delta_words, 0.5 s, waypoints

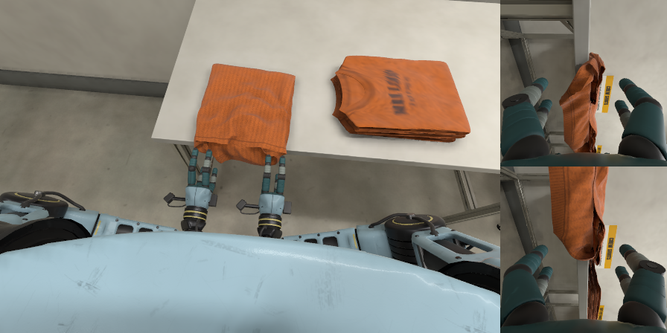R 66 599 257, 10 2 99, 0 -100 2, 100, tips 19 -58 131, 19 58 131, -19 58 131, -19 -58 131. L -127 598 276, 10 2 100, 0 -100 2, 100, tips 19 58 131, 19 -58 131, -19 -58 131, -19 58 131. Base. Head 6 66. Camera 1389, 0 91 41, 100 0 0

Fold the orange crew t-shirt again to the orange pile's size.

R right 4 up 2 away 41 tipaway 0 open 1t500500500m500500500r500500500 L right 5 up 2 away 42 open 1t500500501i500500500m500499500r500501500 B500500500 E500500
